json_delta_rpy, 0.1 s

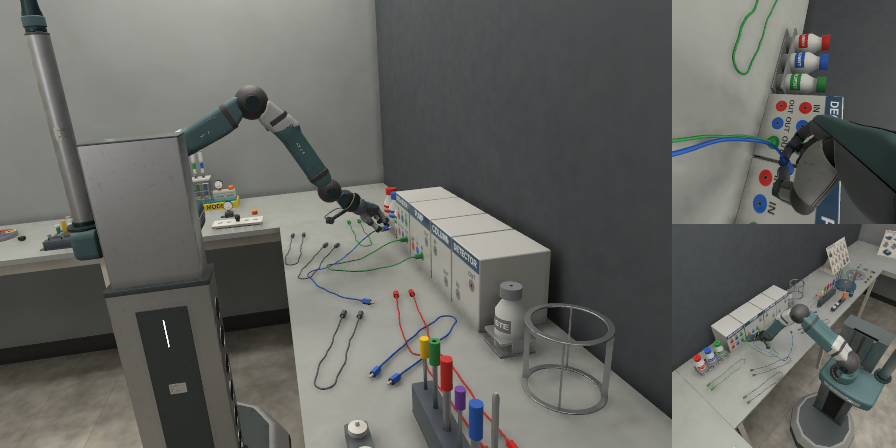R 104 -678 94, -47 -53 -71, 75 -66 0, 2, tips 14 34 106, 19 57 109, 7 45 62. Base. Camera -1317 -344 588, 95 -11 -30, -14 -99 -8

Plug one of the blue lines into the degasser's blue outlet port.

{"arm": {"grip": 0.00}, "base": {"forward": 25.0, "left": 0.0, "turn_left": -0.1}}
